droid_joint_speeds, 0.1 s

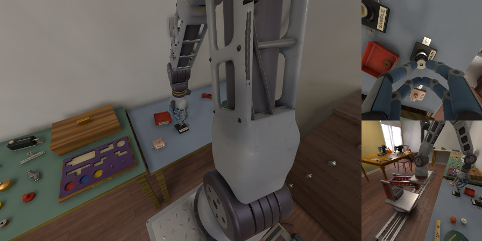R joints 12 21 127 0 33 146, 719 -85 91, 0 0 -100, -93 -37 0, 14, tips 18 -15 147, 18 15 147, -18 5 143, -18 -6 143. Torso joints 335. Base. Head -31 45. Camera 306 149 549, 61 -36 -71, -51 -86 0

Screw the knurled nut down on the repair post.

[-0.03, 0.03, -0.06, 0.00, 0.03, 1.11, 1.00, 0.000, 0.000, 0.000, 0.000, 0.000, 0.000, 0.000, 0.000, 0.000, 0.000, 0.000, 0.000, 0.000, 0.000, 0.000, 0.00, 0.00, 0.00]
